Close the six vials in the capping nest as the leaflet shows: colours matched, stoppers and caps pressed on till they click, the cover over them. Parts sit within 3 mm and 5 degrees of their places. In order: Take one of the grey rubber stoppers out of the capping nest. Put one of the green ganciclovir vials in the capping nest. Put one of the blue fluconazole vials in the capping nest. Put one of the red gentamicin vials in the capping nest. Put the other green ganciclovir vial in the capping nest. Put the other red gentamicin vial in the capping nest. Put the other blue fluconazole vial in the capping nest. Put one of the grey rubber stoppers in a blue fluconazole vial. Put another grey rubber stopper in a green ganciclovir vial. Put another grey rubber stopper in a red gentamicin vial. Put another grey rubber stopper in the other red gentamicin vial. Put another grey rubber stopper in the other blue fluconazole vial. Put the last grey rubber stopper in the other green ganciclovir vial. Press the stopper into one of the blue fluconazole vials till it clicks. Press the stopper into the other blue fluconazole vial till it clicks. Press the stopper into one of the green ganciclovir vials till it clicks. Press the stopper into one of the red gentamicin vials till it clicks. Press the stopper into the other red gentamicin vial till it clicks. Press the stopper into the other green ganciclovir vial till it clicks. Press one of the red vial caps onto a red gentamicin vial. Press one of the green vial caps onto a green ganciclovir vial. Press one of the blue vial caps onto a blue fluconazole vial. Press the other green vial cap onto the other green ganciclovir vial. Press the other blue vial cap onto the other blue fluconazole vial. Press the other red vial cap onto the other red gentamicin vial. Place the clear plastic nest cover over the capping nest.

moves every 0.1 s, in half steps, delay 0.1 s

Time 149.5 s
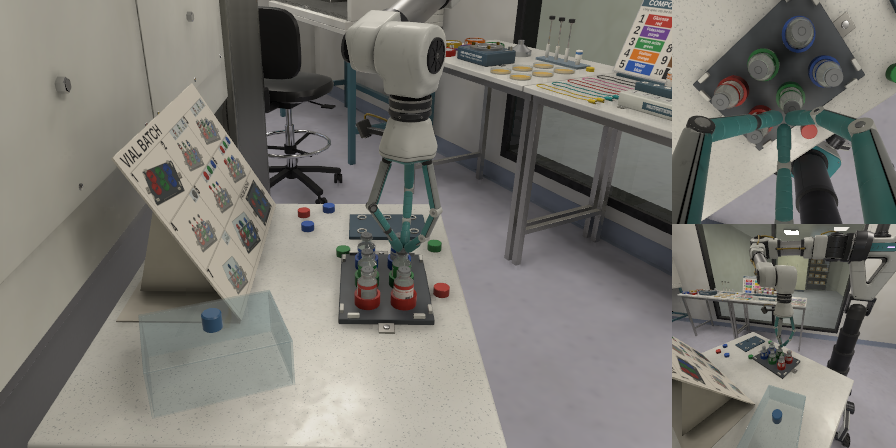C526 R526612456500600500595500532004t500491700i507504699m493504699e571508526

R502534506
R503514501
R503490501
R501476502t500505498i496497499m506496497
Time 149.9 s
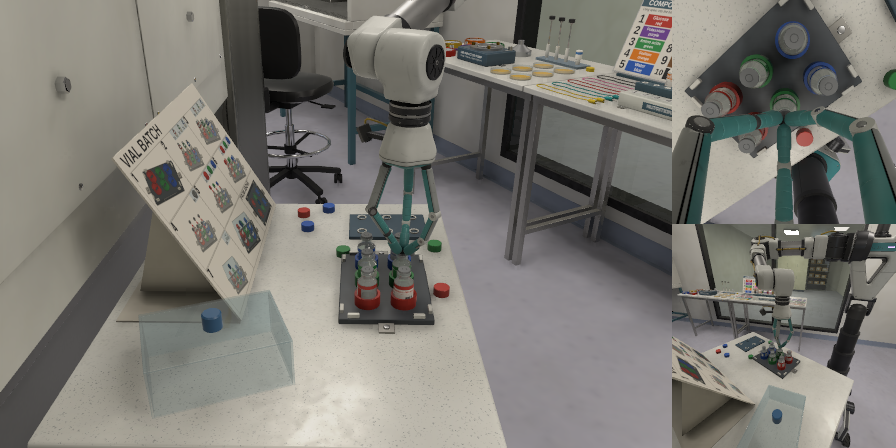C526 R526613457500600500595500533004t500491699i506504698m493504699e571508526

R502476499t500512496i488493495m515492494
Rt500516494i482489491m520489491
Rt500497501i502501501m498502501
hold
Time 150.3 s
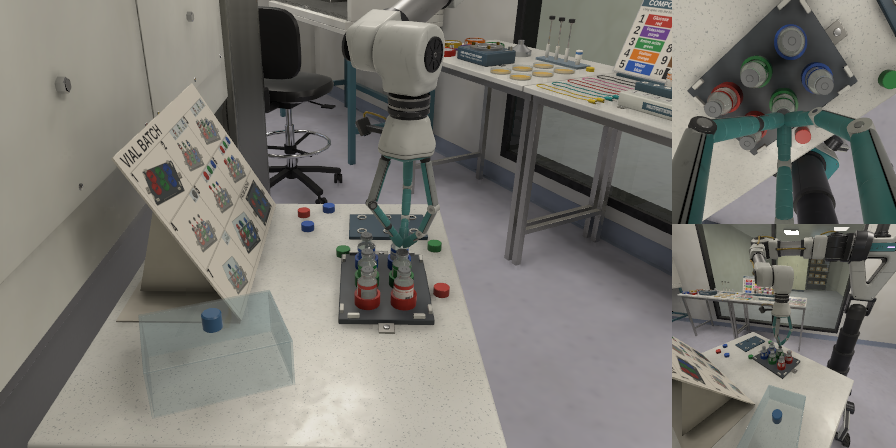C526 R526610457500600500595500533000t500495698i505503698m496503698e572508527

Rt500497501
hold
R510498498500490500500t500494501i506504501m494503501
R524500494500474500500t500488500i511506500m489506500e509494507
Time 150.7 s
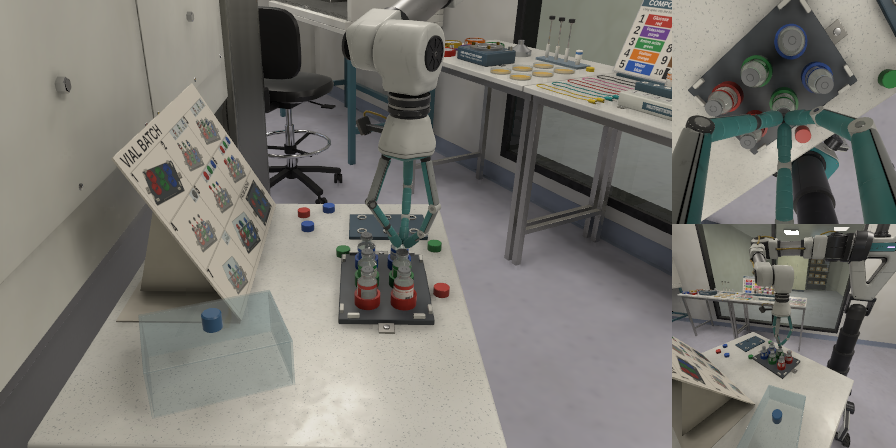C526 R526610457500600500594500533006t500491699i508504699m493505699e572508527

R543508488500450500500t500485500i513508500m487507500e512494508
R565518483500426500500i509505500m491505500
R577532481500412500500t500496500
R575546481500412500500
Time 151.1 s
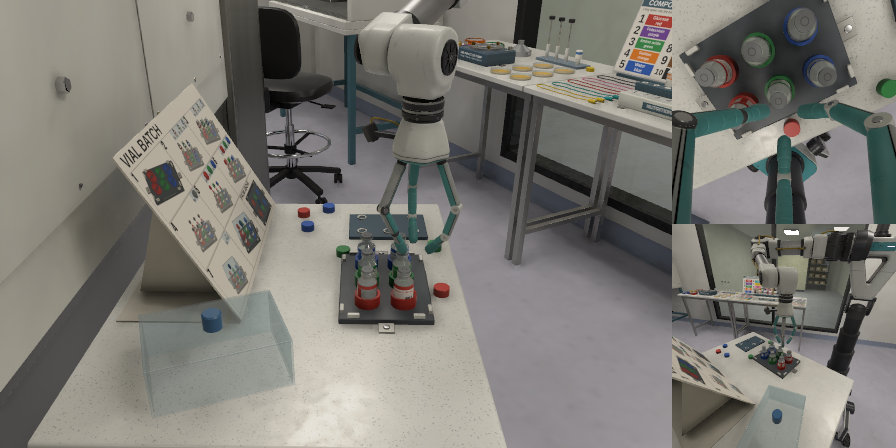C526 R533612455500600500582500557034t500476699i520512699m480512699e573507527

R563552484500428500500
R543552488500450500500
R525540492500472500500
hold
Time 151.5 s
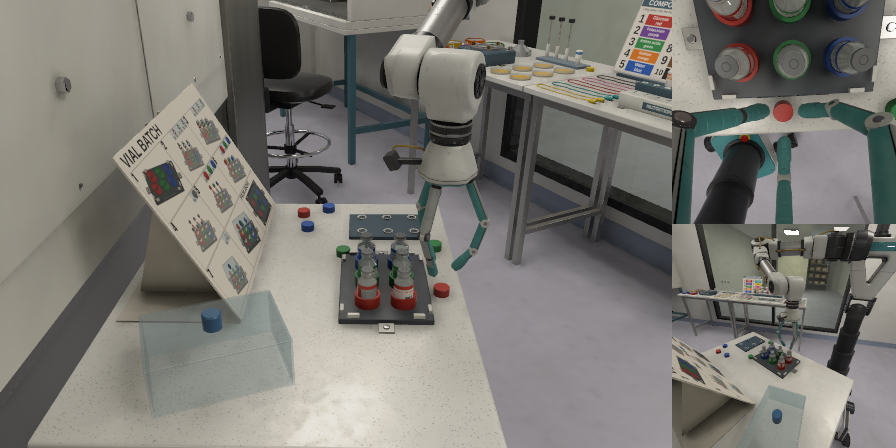C526 R542621453500600500554500584035t500476699i520512699m480512699e572509527

hold
hold
hold
hold
R502510499
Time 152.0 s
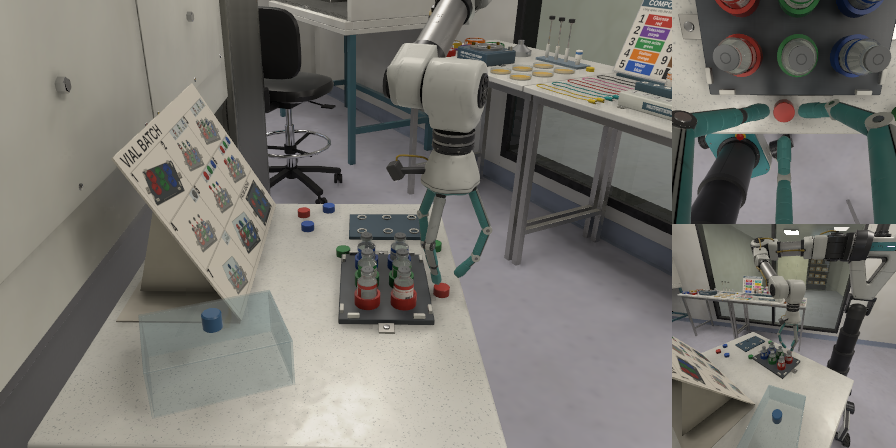C526 R542622453500600500553500585035t500476699i520512699m480512699e571510526

R504522498
R504530498
R503532497
R503528497
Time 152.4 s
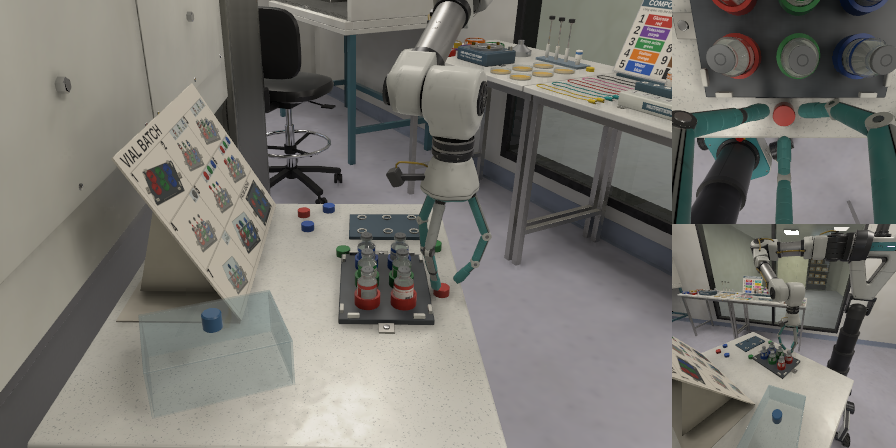C526 R542626453500600500553500585035t500476699i520512699m480512699e570511525

R503524497
R502516499
hold
hold
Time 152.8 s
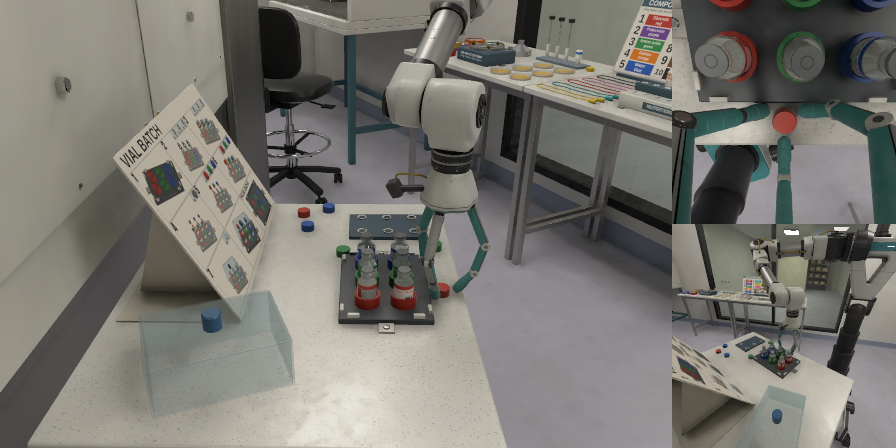C526 R542630453500600500553500585035t500476699i520512699m480512699e568512524

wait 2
Rt500505500i496498500m504497500
hold
Rt500505500i496498500
Rt500505500i496498500m504498500
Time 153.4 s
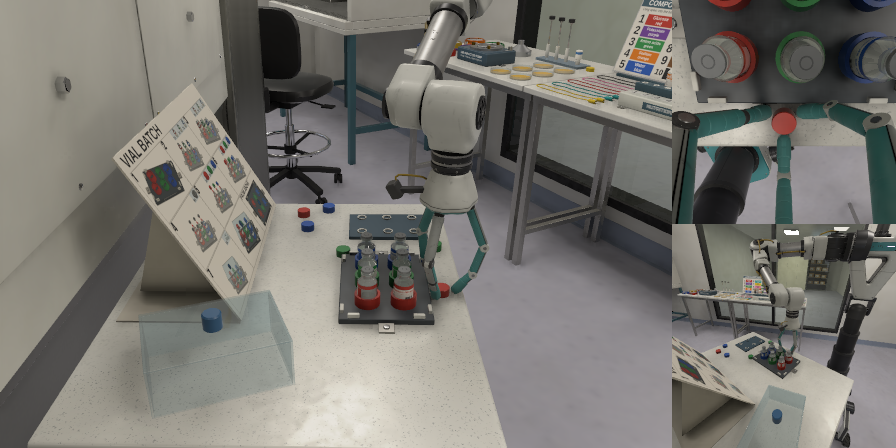C526 R542630453500600500553500585026t500481699i517510699m483509699e568512524

Rt500505500i496498500m504498500
Rt500501500i496497500m504498500
Rt500505498i493495497m507496497
Rt500511496i485491494m515491494
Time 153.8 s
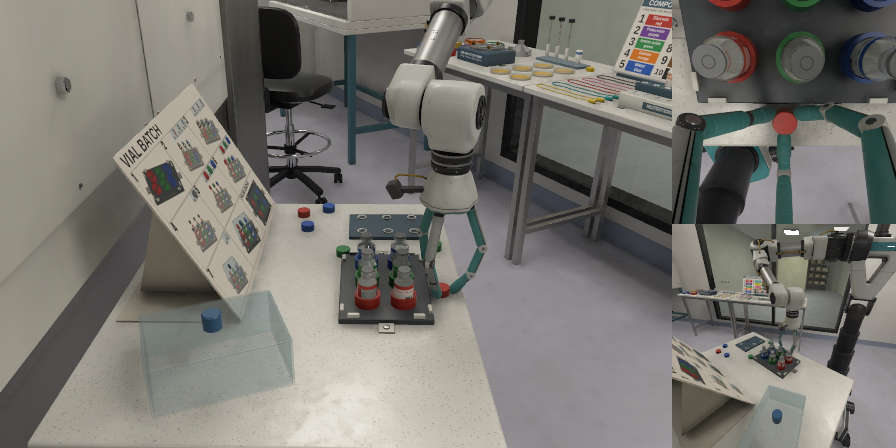C526 R542630453500600500553500585023t500483700i516509700m485509700e568512524

Rt500517494i479488491m521488491
hold
R504478498
R501442497
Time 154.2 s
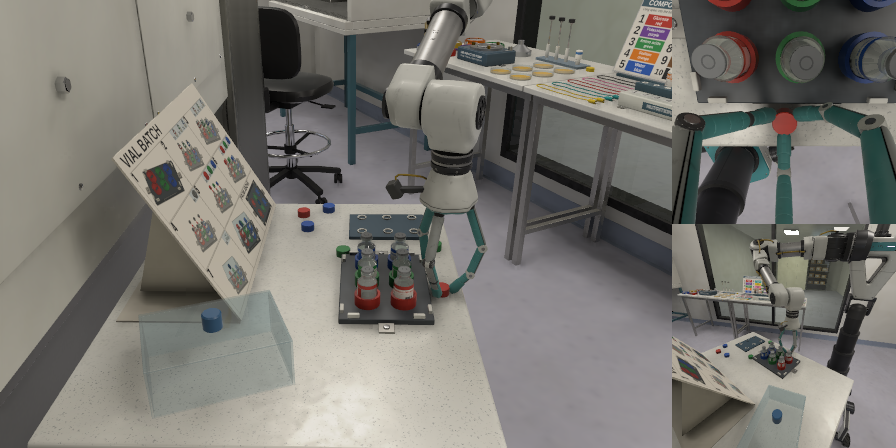C526 R542630453500600500553500585020t500485699i514509699m486508699e569512525

R481406491
R447384481
R403390467e470476485
R366416455e435482460
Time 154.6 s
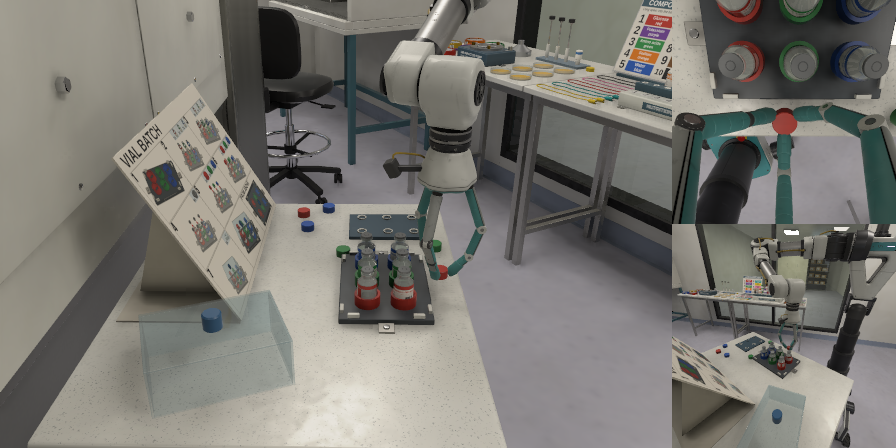C526 R540619452500600500553500585020t500485699i514509699m486508699e571509526

R355450451e418488446
R370480455e421494442
R405498466e442496455
hold
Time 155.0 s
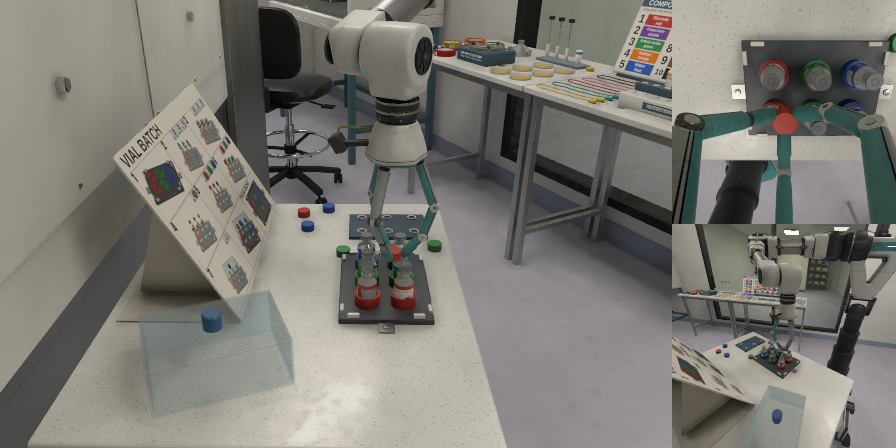C526 R517609445501600500553499585020t500485699i514509699m486508699e557507516

hold
R495498498
R499498498499500503500
R501498497
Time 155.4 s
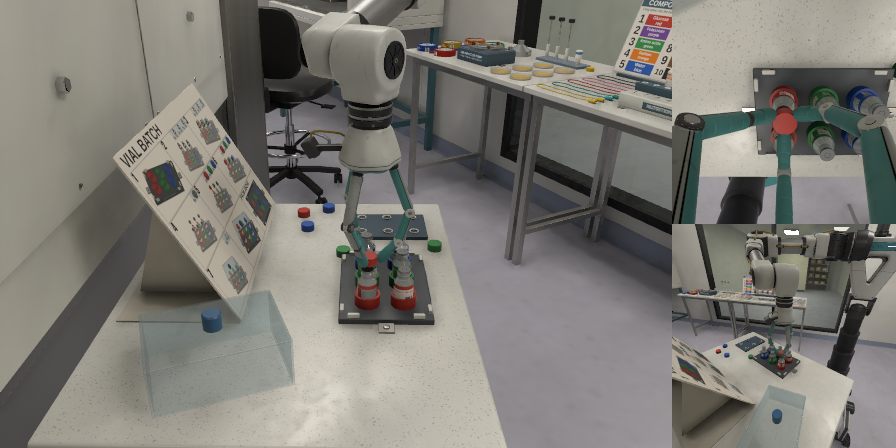C526 R512610443500600500553500585020t500485699i514509699m486508699e555507515

hold
hold
R504506498
R503514497
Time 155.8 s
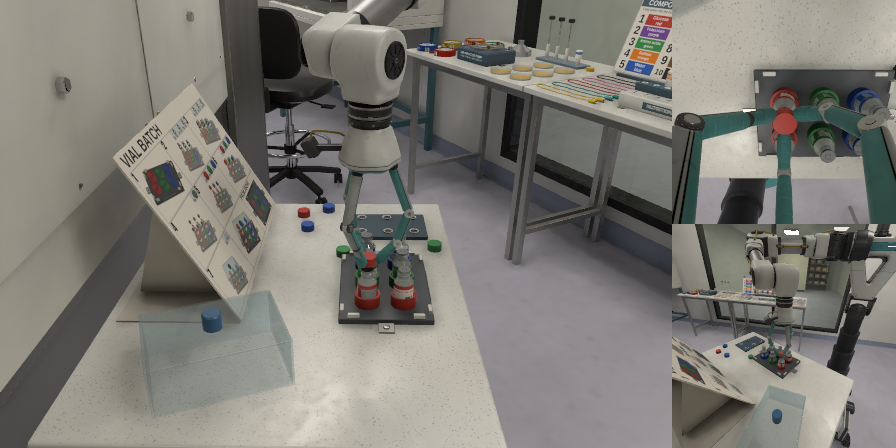C526 R512610443500600500553500585020t500485699i514509699m486508699e555507515

R503522497
R501526497
R504530498
R504532498
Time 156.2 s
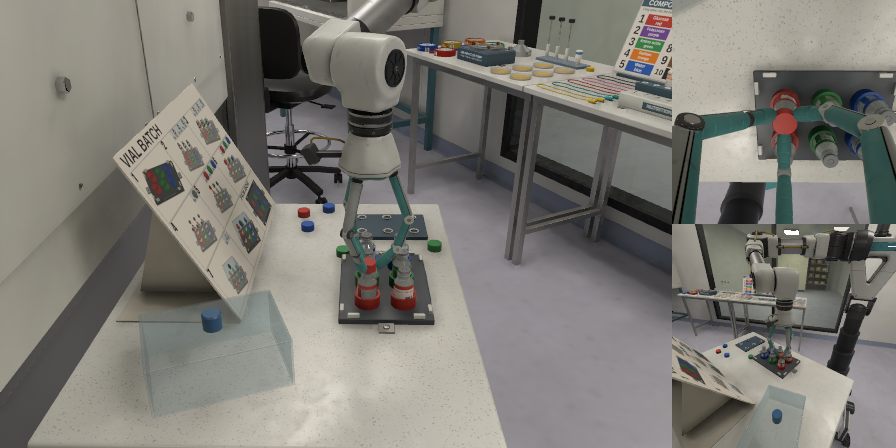C526 R512613443500600500553500585020t500485699i514509699m486508699e554508514

R504524498t500514495i479489491m520487491
hold
R504506500
R504498500
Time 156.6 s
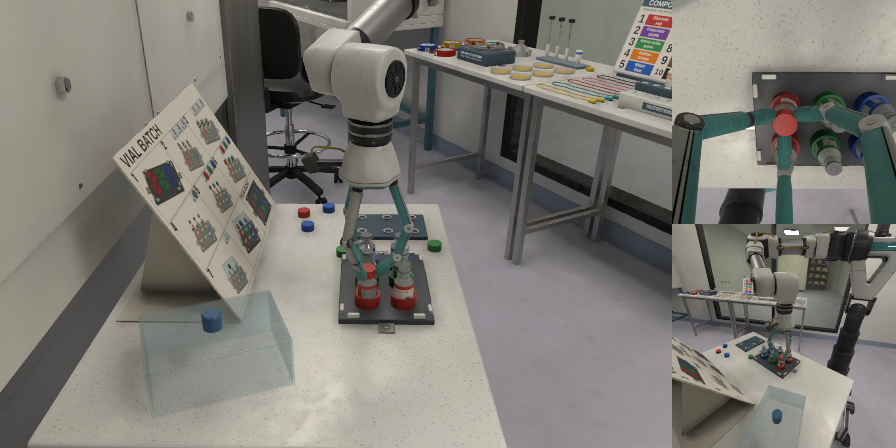C526 R512615443499600500553501585020t500485698i514509699m486508698e554509514

R504496500
hold
hold
hold
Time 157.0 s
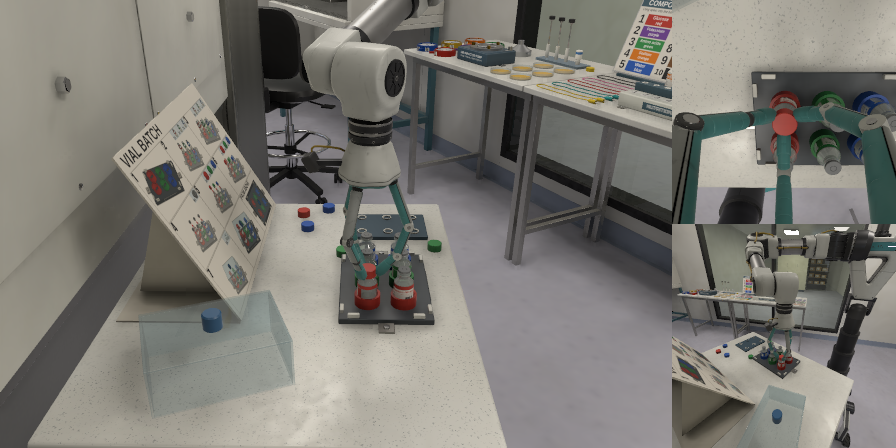C526 R512615443499600500553501585020t500484698i514509699m486508699e554509514

R504496498t500507498i490494496m510494496
Rt500501500i500500501m501500500
Rt500499500i501501500m499500500
R504496498t500498500i501501500m499501500
Rt500498500i501501500m498501500
R502490499t500498500i502501500m498501500
R503462501t500497500i503501500m498501500
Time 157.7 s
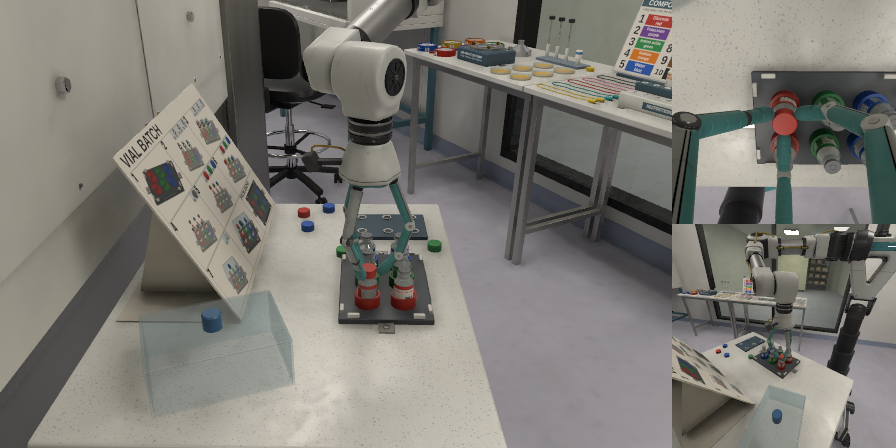C526 R512615443500600500553500585026t500481699i517510699m483510699e554509514

R499432513t500497500i503501500m498501500
R491434556500502500500t500497500m498501500
R480460606500504500500i502501500m498501500
R474498648t500498501
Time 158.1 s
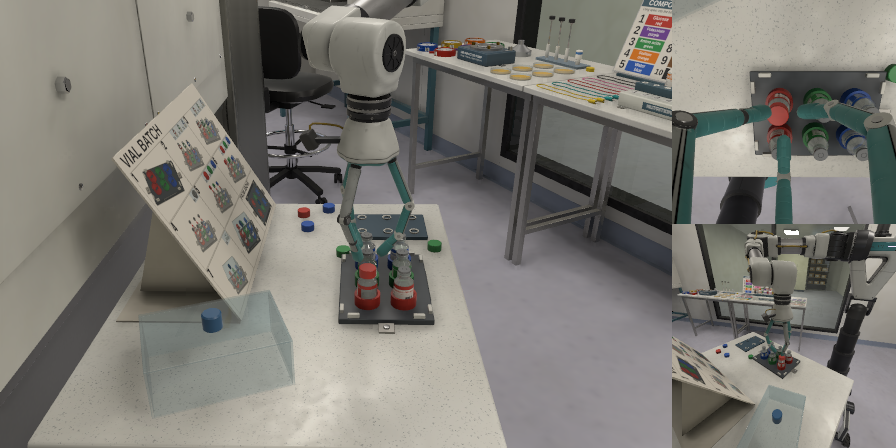C526 R510606449499600500554501584032t500478699i520512699m481511699e560506519

R468524666500506500500
R469546667502506499500
R470562656502506499500
R478572622
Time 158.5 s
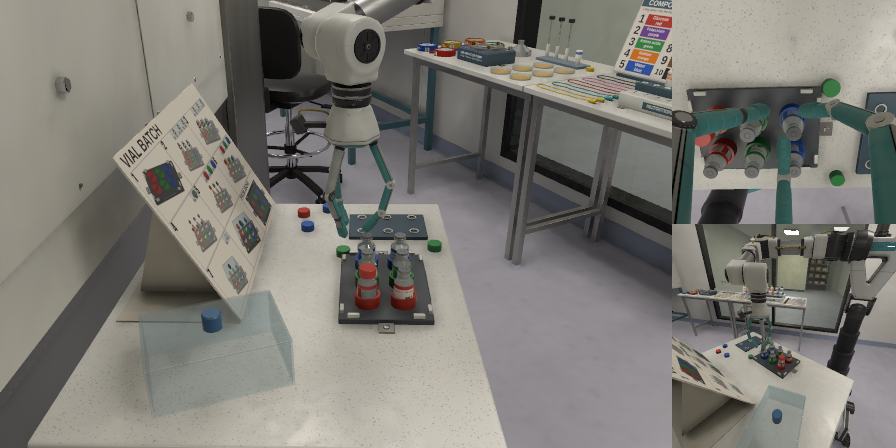C526 R505612475500600499556500583035t500476700i521512699m480511699e571508526

R488574583
R495554544501502502500
R501530517
R502510504
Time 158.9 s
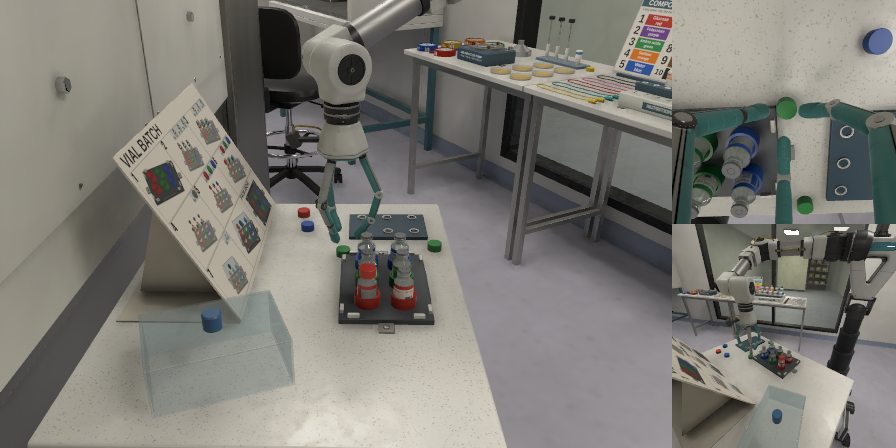C526 R503621486501600499557500582035t500476700i521512699m480511699e572509527

hold
hold
hold
R501514497
R501532497e483500492
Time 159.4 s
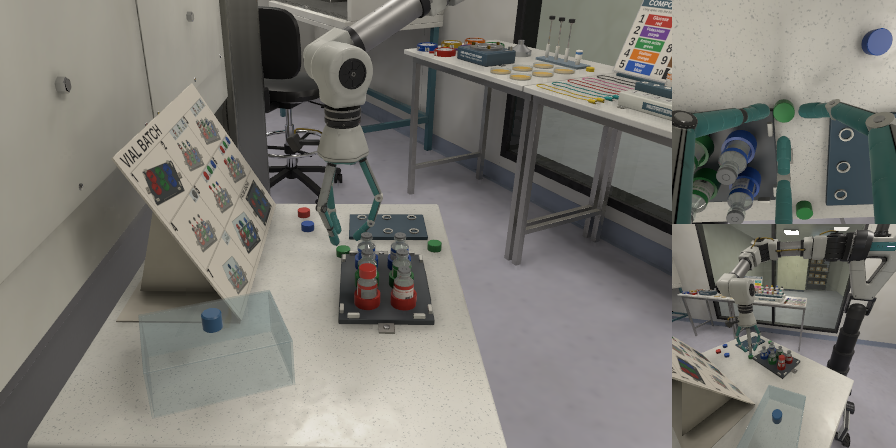C526 R503623486500600500557500582035t500476700i521512699m480511699e572509527

R503542497e479506487
R502538499
R502524499
R504512498
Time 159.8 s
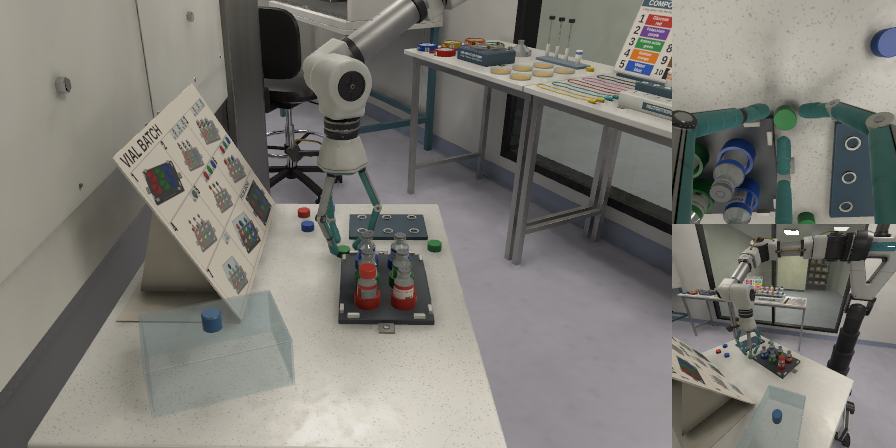C526 R503629486500600500557500582035t500476700i521512699m480511699e569510525

hold
hold
hold
Rt500503500i498499500m502499500
Rt500505500i496498500m504498500
